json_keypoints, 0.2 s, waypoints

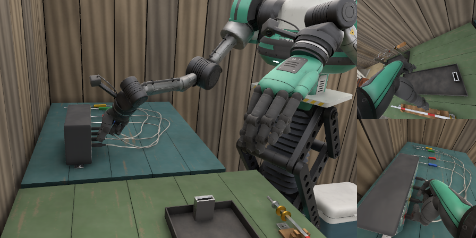R 599 -284 45, 44 -17 -88, -52 -85 -9, 12, tips 15 29 105, 17 68 109, 6 44 65, -10 42 57, -22 41 52. L 549 249 239, 0 0 -100, -100 0 0, 96, tips 15 12 123, 21 -106 124, 4 -106 125, -13 -107 122, -28 -104 102. Base. Camera 985 509 422, -63 -71 -33, -76 65 7
{"right": {"points": [546.3, -263.9, 150.5, 607.2, -270.7, 46.1, 590.6, -297.9, 43.1], "thumb": [14.9, 29.2, 105.3], "index": [16.9, 68.3, 108.5], "middle": [6.1, 44.2, 64.6], "ring": [-9.8, 42.2, 57.3], "little": [-21.9, 41.4, 51.9]}, "left": {"points": [549.1, 249.1, 359.1, 491.0, 249.1, 239.2, 607.0, 249.1, 239.0], "thumb": [15.1, 12.0, 123.1], "index": [21.1, -105.6, 124.2], "middle": [4.0, -106.2, 125.3], "ring": [-12.6, -106.9, 121.5], "little": [-28.1, -104.4, 102.2]}, "base": [0.0, 0.0, 0.000]}

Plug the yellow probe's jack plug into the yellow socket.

{"right": {"points": [523.2, -259.2, 174.5, 585.7, -262.3, 70.6, 567.0, -292.9, 66.5], "thumb": [17.0, 26.4, 106.2], "index": [17.5, 68.0, 107.4], "middle": [6.1, 44.3, 70.7], "ring": [-9.8, 41.2, 62.4], "little": [-21.8, 40.4, 55.3]}, "left": {"points": [548.8, 249.2, 359.4, 490.7, 249.2, 239.4, 606.7, 249.2, 239.4]}, "base": [0.1, 0.0, 0.000]}
